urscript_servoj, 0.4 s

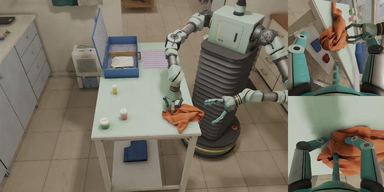R joints 85 4 -102 51 -114 92 105, 618 -37 862, 0 0 -100, -8 100 0, 53, tips 0 -35 147, 30 18 147, -30 17 147. L joints 21 53 -45 119 -148 28 14, 507 149 886, 67 -64 -37, 36 -16 92, 142, tips 0 81 147, 70 -40 147, -70 -40 147. Torso joints 375. Base. Camera 1492 515 1855, -56 -50 -66, -67 75 -1
servoj([1.4821, 0.0765, -1.7780, 0.8896, -1.9851, 1.6045, 1.8307]) # right
rq_move(159) # right
set_thumb([0.000, -0.035, 0.147]) # right
set_index([0.030, 0.018, 0.147]) # right
set_middle([-0.030, 0.017, 0.147]) # right
servoj([0.3749, 0.9262, -0.7909, 2.0738, -2.5854, 0.4888, 0.2497]) # left
rq_move(0) # left
set_thumb([0.000, 0.081, 0.147]) # left
set_index([0.070, -0.040, 0.147]) # left
set_middle([-0.070, -0.040, 0.147]) # left
set_torso([0.375])
set_base([0.000, 0.000, 0.0000])

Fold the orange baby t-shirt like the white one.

servoj([1.4818, 0.0761, -1.7784, 0.8892, -1.9860, 1.6039, 1.8313]) # right
rq_move(190) # right
set_thumb([0.000, -0.025, 0.147]) # right
set_index([0.022, 0.013, 0.147]) # right
set_middle([-0.022, 0.013, 0.147]) # right
set_thumb([0.000, 0.081, 0.146]) # left
set_middle([-0.070, -0.041, 0.147]) # left
set_base([0.000, 0.000, 0.0002])
